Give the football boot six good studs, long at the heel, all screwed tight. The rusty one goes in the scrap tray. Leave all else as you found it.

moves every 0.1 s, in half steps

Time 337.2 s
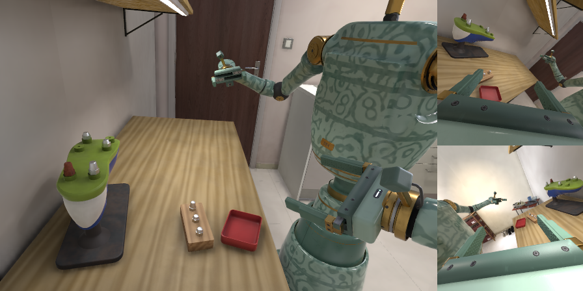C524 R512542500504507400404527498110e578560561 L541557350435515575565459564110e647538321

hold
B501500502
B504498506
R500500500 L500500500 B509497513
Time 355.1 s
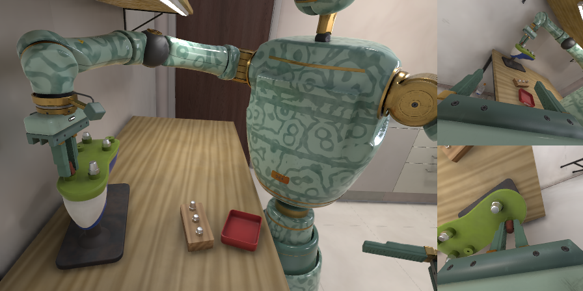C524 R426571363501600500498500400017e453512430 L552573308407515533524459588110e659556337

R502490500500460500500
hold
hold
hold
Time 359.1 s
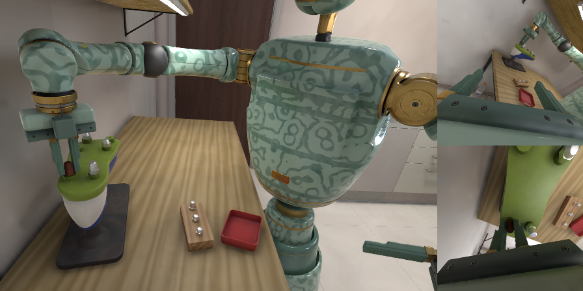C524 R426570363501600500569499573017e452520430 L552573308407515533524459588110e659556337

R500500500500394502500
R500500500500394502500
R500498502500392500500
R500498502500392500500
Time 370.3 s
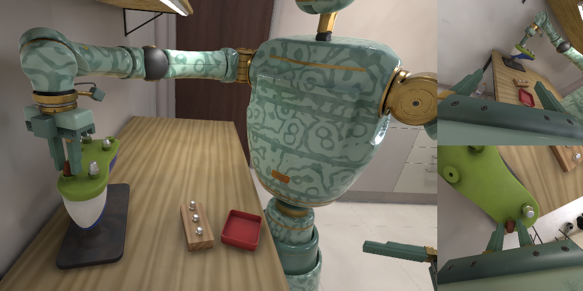C524 R426569363500600500595499469024e453522430 L552573308407515533524459588110e658556337

R500500500500516500500
R500500500500464500500
R500500500500424500500
R500500500500402500500
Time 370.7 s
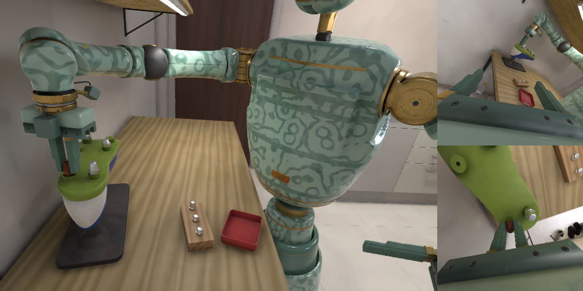C524 R426569363501600500600499500017e453522430 L552573308407515533524459588110e658556337

R500500500500394500500
R500500500500392502500
R500500500500392502500
R500500500500392500500
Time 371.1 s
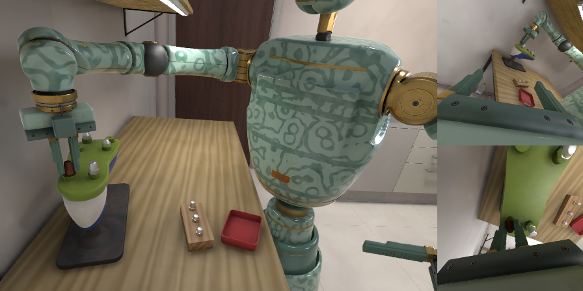C524 R426569363501600500570499571017e453519430 L552573308407515533524459588110e658556337

R500500500500392502500
R500500500500392502500
R500500500500392500500
R500500500500392502500
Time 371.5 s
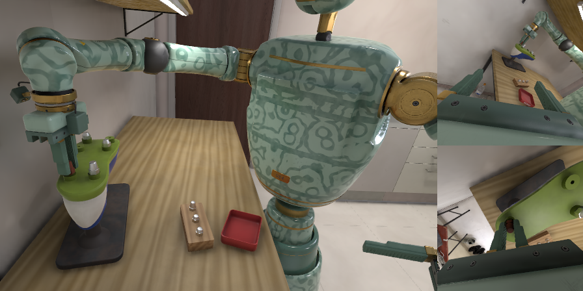C524 R426569363501600500508500600017e453517430 L552573308407515533524459588110e658556337

R500500500500392502500
R500500500500394500500
R500500502500394500500
R500498502500394500500e498502502
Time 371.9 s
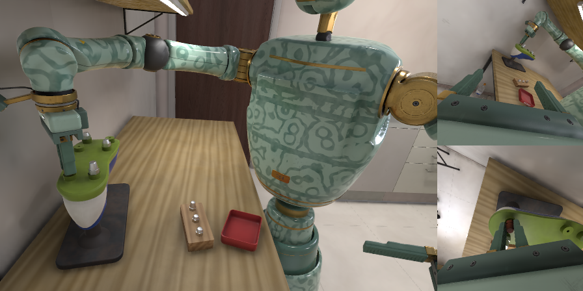C524 R426569363501600500427500568017e453515430 L552573308407515533524459588110e658556337

R500498502500392502500
R500500500500392500500
R500498500500392500500
R500498500500392500500
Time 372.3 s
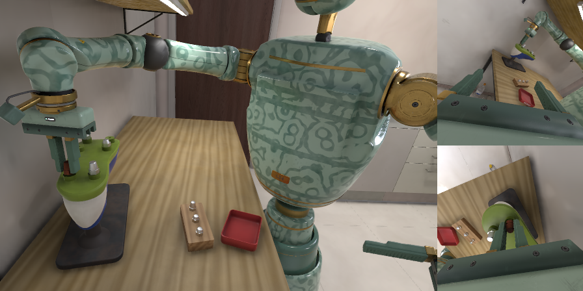C524 R426569363501600500400501505017e453515430 L552573308407515533524459588110e659556337

R500498500500394500500
R500498500500392500500
R500498502500392502500
R500498502500392502500
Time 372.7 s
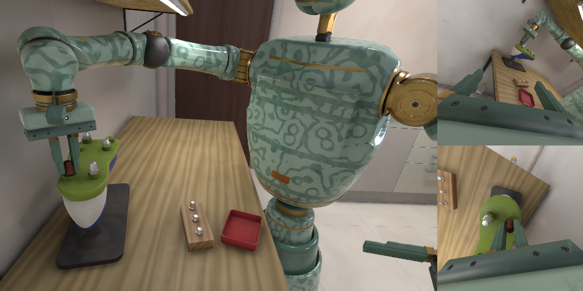C524 R426569363500600500434500425017e453513430 L552573308407515533524459588110e659556337

R500498500500392500500
R500496500500396500500
R500496500500412500500
R500498500500430500500
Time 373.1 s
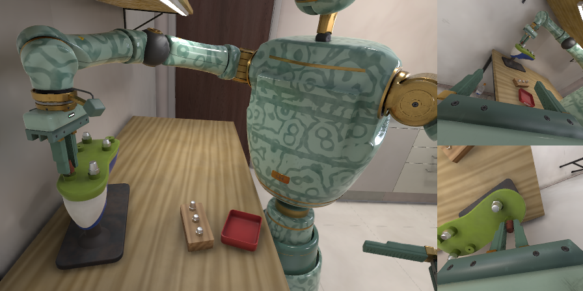C524 R426569363501600500498500400017e453512430 L552573308407515533524459588110e659556337

R502498500500460500500
hold
R500500502500498500500
hold
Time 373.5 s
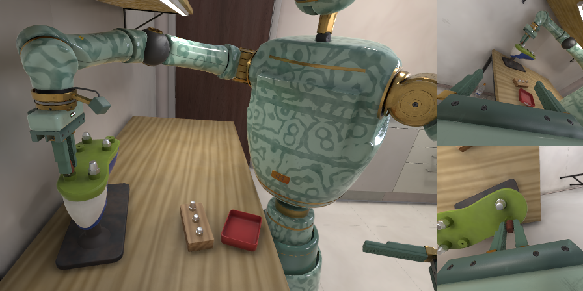C524 R426569363501600500510500400017e454512430 L552573308407515533524459588110e659556337

hold
R500494500
R502486500
R506474502500502500500
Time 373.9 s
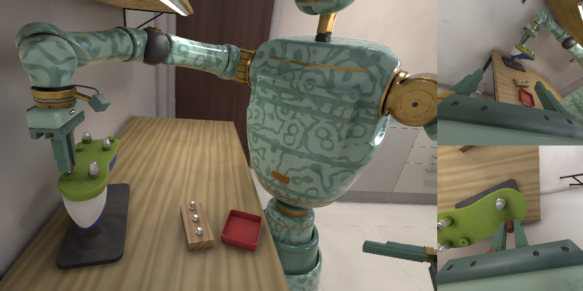C524 R426568363501600500510500400017e454511430 L552573308407515533524459588110e659556337

R512464503498506502500
R530466507494516504500
R552474510486526509500
R575486511475536513500
